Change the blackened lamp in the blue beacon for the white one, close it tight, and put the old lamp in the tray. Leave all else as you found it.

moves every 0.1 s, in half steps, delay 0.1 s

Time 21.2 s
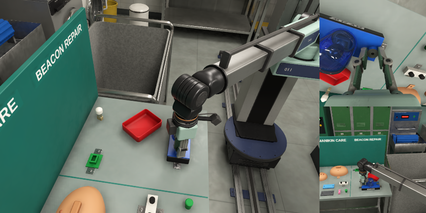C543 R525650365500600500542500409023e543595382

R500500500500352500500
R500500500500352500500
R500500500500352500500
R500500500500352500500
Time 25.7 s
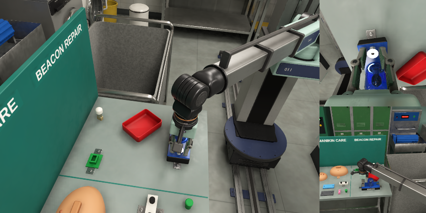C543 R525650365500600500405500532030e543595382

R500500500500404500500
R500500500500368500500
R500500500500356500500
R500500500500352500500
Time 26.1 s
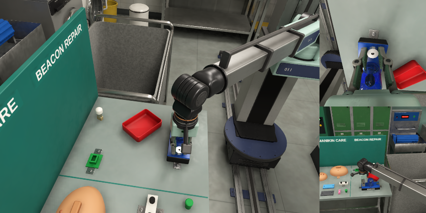C543 R525650365500600500402500478024e543595382

R500500500500352500493
R500500500500352500500
R500500500500352500500
R500500500500352500500
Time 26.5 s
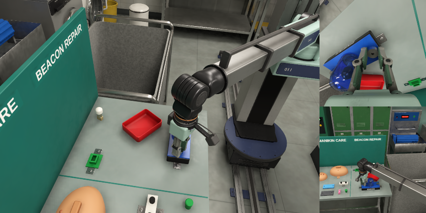C543 R525650365500600500456500410023e543595382

R500500500500350500500
R500500500500350500500
R500500500500352500500
R500500500500352500500
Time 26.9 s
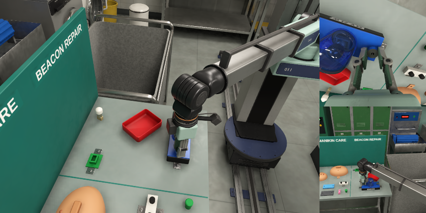C543 R525650365500600500543500410023e543595382

R500500500500352500500
R500500500500352500500
R500500500500352500500
R500500500501352498500
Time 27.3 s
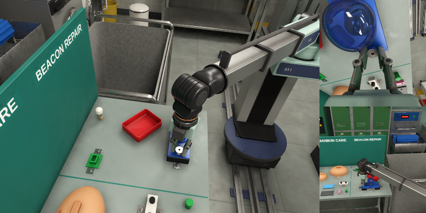C543 R525650365500600500597500476023e543595382

R500500500501352498500
R500500500500352500500
R500500500500350500500
R500500500500350500500
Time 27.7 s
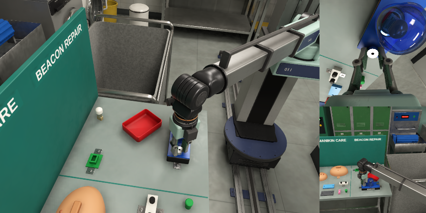C543 R525650365500600500579500561023e543595382

R500500500500352500500
R500500500500352500500
R500500500500360500500
R500500500500402500500
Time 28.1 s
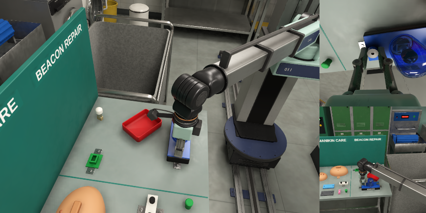C543 R525650365500600500502500600023e543595382

R500500500500460500510
R500500500500538500506
R500500500500596500500
R500500500500632500500
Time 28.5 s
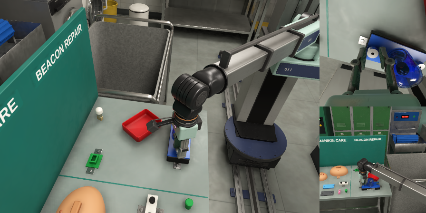C543 R525650365500600500487500599029e543595382

R500500500500644500500
R500500500500648500500
R500500500500650500500
R500500500500648500500
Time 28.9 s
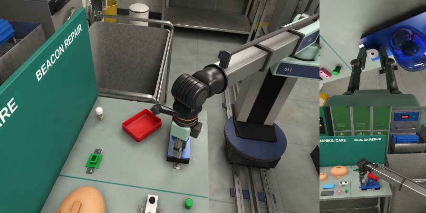C543 R525650365500600500566500575030e543595382

R500500500500648500500
R500500500500648500500
R500500500500648500500
R500500500500648500500
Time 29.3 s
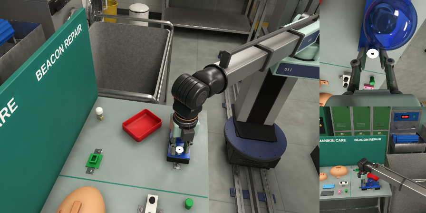C543 R525650365500600500600500495030e543595382

R500500500500648500500
R500500500500648500500
R500500500500648500500
R500500500500648500500
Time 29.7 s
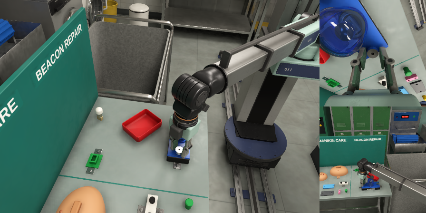C543 R525650365500600500559500419030e543595382

R500500500500650500500
R500500500500650500500
R500500500500648500500
R500500500500648500500
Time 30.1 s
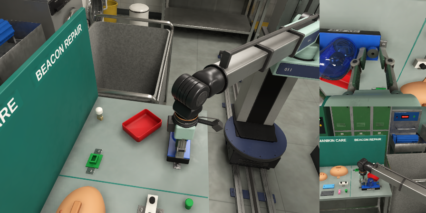C543 R525650365500600500473500404030e543595382

R500500500500648500500
R500500500500648500500
R500500500500648500500
R500500500500648500500
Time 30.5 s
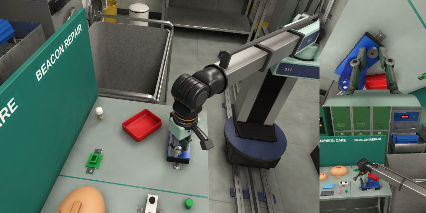C543 R525650365500600500408500461030e543595382

R500500500500640500500
R500500500500598500500
R500500500500552500500
hold
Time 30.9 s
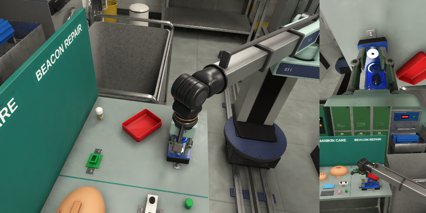C543 R525650365500600500405500533030e543595382

hold
hold
R500500500500496500483
R500500500500488500500
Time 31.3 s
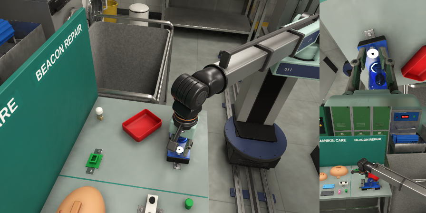C543 R525650365500600500407500536030e543595382

R500500500500448500500
R500500500500406500500
R500500500500374500500
R500500500500362500500
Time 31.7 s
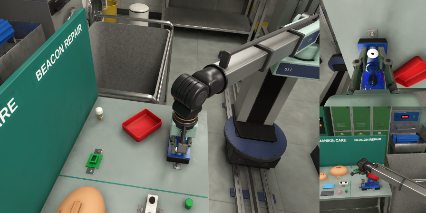C543 R525650365500600500400500491023e543595382

R500500500500360500500
R500500500500358500500
R500500500500360500500
R500500500498360499500
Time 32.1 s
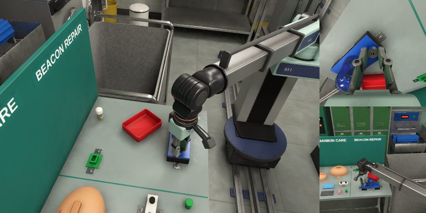C543 R525650365500600500441500420023e543595381

R500500500498360499500
R500500500500358500500
R500500500500358500500
R500500500500358500500
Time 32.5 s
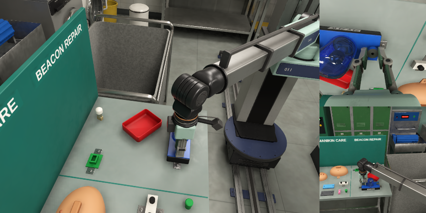C543 R525650365500600500521500402023e543595382

R500500500500360500500
R500500500500360500500
R500500500500360500500
R500500500500358500500
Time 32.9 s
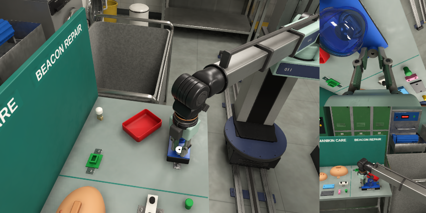C543 R525650365500600500587500451023e543595382

R500500500500358500500
R500500500501358498500
R500500500501360498500
R500500500500360500500
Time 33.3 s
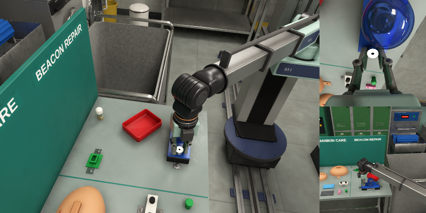C543 R525650365500600500594500534023e543595381

R500500500500360500500
R500500500500360500500
R500500500500358500500
R500498500500358500500
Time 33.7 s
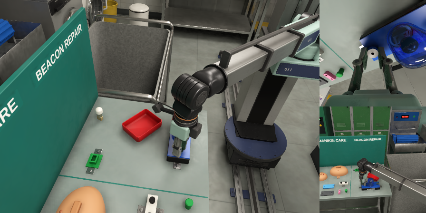C543 R525650365500600500537500593023e543595381

R500496500500358500500
R500494500500368500500
R500496500500408500500
R500498500500452500500
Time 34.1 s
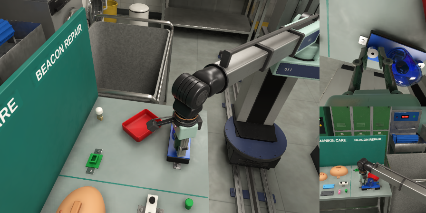C543 R525649365500600500462500592023e543594382

hold
hold
hold
R500492500
R500484500
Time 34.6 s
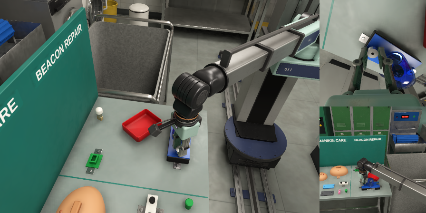C543 R525649365500600500455500589023e543594382

R500478500
R499480497500508500500
R492486485500548500500
R482494472498594499500
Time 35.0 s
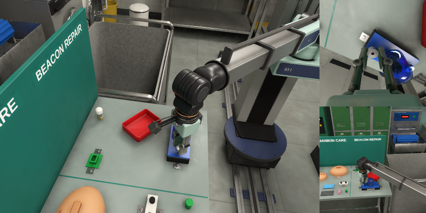C543 R525645364499600500458500591023e543591381

R474498461498628499500
R471500458500640500500
R472500456500642500500
R474502457500644500500
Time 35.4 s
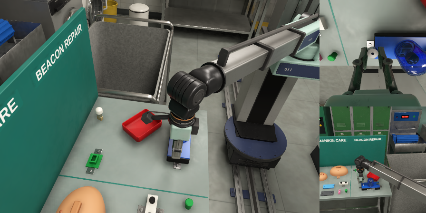C543 R521645358500600500530500595023e538591374

R478506463500644500500
R481514469500644500500
R488526479500644500500
R493536488500638500500
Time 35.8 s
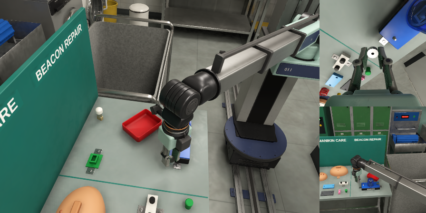C543 R517647352500600500592500539023e534593368

R496546494499614502500
R498552499499582502500
R500550500500544500500
R500538500500520500500
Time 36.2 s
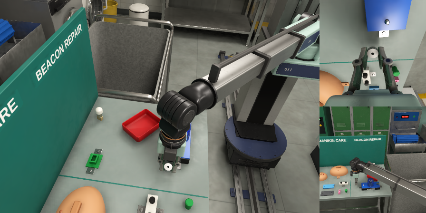C543 R516655350499600500597501475023e534600368

R500522500
R500510500500502500513
hold
hold
